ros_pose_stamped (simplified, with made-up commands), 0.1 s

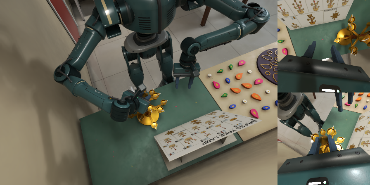R 406 -183 288, -41 57 -71, 81 59 0, 27. L 411 17 243, 31 -14 -94, -41 -91 0, 50. Base. Camera 691 -263 913, -45 8 -89, 36 93 -9
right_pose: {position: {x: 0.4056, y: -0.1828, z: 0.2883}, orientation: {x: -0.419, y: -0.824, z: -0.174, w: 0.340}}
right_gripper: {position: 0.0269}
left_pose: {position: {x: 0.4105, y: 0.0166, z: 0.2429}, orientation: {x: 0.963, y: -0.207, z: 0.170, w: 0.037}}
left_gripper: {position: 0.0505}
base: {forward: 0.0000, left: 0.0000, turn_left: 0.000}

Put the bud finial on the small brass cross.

right_pose: {position: {x: 0.4064, y: -0.1827, z: 0.2868}, orientation: {x: -0.420, y: -0.823, z: -0.175, w: 0.340}}
right_gripper: {position: 0.0001}
left_pose: {position: {x: 0.4106, y: 0.0164, z: 0.2431}, orientation: {x: 0.963, y: -0.208, z: 0.170, w: 0.037}}
